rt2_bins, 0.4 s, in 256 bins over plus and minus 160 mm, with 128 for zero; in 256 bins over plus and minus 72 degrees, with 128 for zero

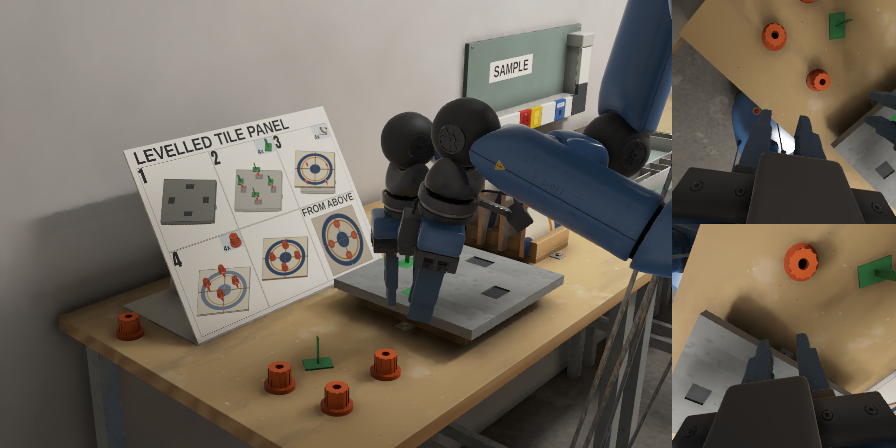R 380 34 84, 0 -1 -100, 90 44 -1, 28. L 315 174 144, 21 -4 -98, 28 -96 10, 28. Base. Camera 55 1053 579, 37 -86 -34, -92 -39 0

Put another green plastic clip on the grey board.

0 186 187 118 128 128 140 179 128 128 128 128 128 128 180 128 128 128
